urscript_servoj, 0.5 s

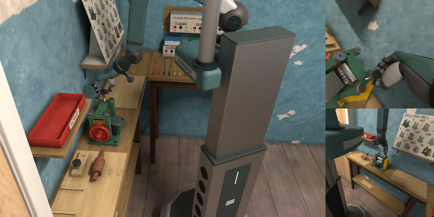R joints -62 53 120 -40 -17, 301 462 208, 24 9 -97, 25 96 16, 24, tips 16 26 124, 24 64 125, 6 65 125. Torso joints 936. Base. Camera -797 646 890, 75 -33 -58, -39 -92 2
servoj([-1.0808, 0.9280, 2.0921, -0.7052, -0.2886])
rq_move(193)
set_thumb([0.016, 0.026, 0.124])
set_index([0.024, 0.064, 0.125])
set_middle([0.006, 0.065, 0.125])
set_torso([0.936])
set_base([0.000, 0.000, 0.0000])

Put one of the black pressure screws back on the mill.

servoj([-1.0779, 0.9527, 2.0722, -0.7091, -0.2898])
rq_move(232)
set_thumb([0.019, 0.054, 0.114])
set_index([0.022, 0.051, 0.120])
set_middle([0.006, 0.053, 0.120])
set_base([0.000, 0.000, 0.0002])
